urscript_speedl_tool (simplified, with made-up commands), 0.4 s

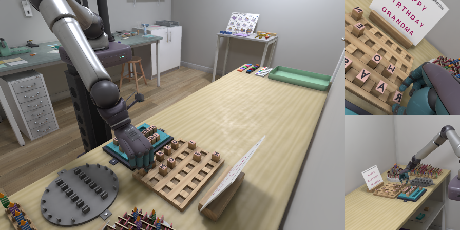R -83 453 461, 0 100 0, 78 0 -63, 15, tips 15 26 124, 15 67 125, 7 44 75, -10 40 66, -22 39 59. Camera 503, 1 51 86, 100 -2 0

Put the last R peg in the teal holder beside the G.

speedl(in_tool([0.000, 0.000, 0.013, 0.00, 0.00, 0.00]), a=5)
rq_move(217)
set_thumb([0.000, 0.000, 0.000])
set_index([0.000, 0.000, 0.000])
set_middle([0.000, 0.000, 0.000])
set_ring([0.000, 0.000, 0.000])
set_little([0.000, 0.000, 0.000])
